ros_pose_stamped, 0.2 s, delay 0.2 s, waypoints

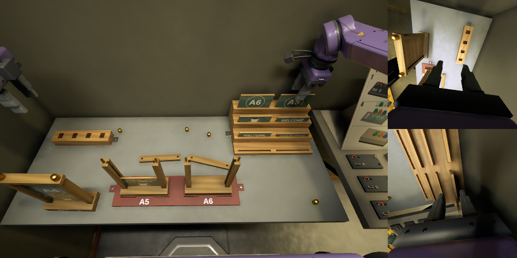R 606 -373 194, 8 0 -100, 100 -1 8, 36. L 472 429 301, 0 0 -100, 100 0 0, 46. Head -1 54. Camera 124 -1 656, 58 -1 -81, -2 -100 0
right_pose: {position: {x: 0.6057, y: -0.3732, z: 0.1942}, orientation: {x: 0.711, y: 0.702, z: 0.028, w: 0.030}}
right_gripper: {position: 0.0361}
left_pose: {position: {x: 0.4720, y: 0.4286, z: 0.3012}, orientation: {x: 0.708, y: 0.706, z: 0.001, w: 0.001}}
left_gripper: {position: 0.0456}
head: {pan: -0.016, tilt: 0.951}

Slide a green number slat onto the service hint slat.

right_pose: {position: {x: 0.6114, y: -0.3736, z: 0.1731}, orientation: {x: 0.708, y: 0.705, z: 0.027, w: 0.029}}
left_pose: {position: {x: 0.4711, y: 0.4285, z: 0.3019}, orientation: {x: 0.708, y: 0.706, z: 0.004, w: -0.004}}
head: {pan: -0.013, tilt: 0.951}
